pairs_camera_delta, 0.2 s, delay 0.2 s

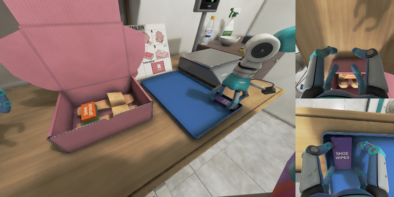R 341 7 440, 1 76 65, -97 -14 18, 79, tips 0 -47 123, 46 0 123, 0 46 123, -46 0 123. L -359 46 213, 0 75 66, -95 -20 24, 52, tips 0 33 123, 33 0 123, 0 -33 123, -33 0 123. Base. Head -29 41. Camera 321, 0 -75 -66

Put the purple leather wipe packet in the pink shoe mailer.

R: position x=-2 y=+6 z=+4 rotation rx=-0.1 ry=-0.1 rz=+0.1 grip=+1 thumb thumb_x=+0 thumb_y=+0 thumb_z=+0 index index_x=+0 index_y=+0 index_z=+0 middle middle_x=+0 middle_y=+0 middle_z=+0 ring ring_x=+0 ring_y=+0 ring_z=+0 | L: position x=+0 y=+0 z=+0 grip=+1 thumb thumb_x=+0 thumb_y=+0 thumb_z=+0 index index_x=+0 index_y=+0 index_z=+0 middle middle_x=+0 middle_y=+0 middle_z=-1 ring ring_x=+0 ring_y=+0 ring_z=+0 | base forward=+0 left=+0 turn_left=+0.0 | head pan=+0.1 tilt=+0.0
